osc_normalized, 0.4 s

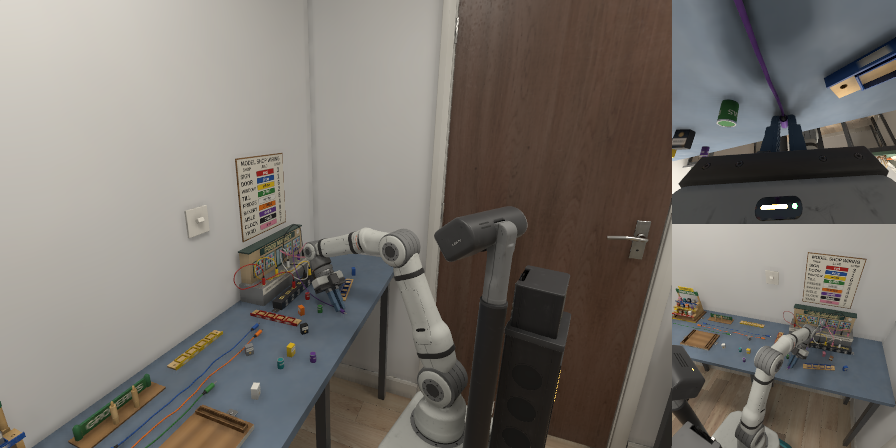R 444 -15 16, -61 15 -78, -24 -97 0, 11. Base. Camera -205 836 622, 59 -76 -27, -79 -61 -1

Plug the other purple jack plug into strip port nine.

[-0.007, 0.001, 0.286, 0.034, -0.179, 0.030, 0.99, 0.000, 0.000, 0.000]
